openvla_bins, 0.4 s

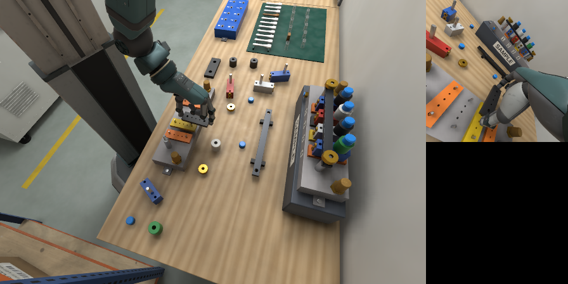R -47 -69 561, 2 59 81, 93 29 -23, 51, tips 14 1 124, 15 91 125, 6 43 71. Base. Camera 524, -5 -50 -86

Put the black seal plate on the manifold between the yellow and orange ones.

108 105 148 127 122 116 95 128 128 128 128 128 128 128 128 128 128 128 128
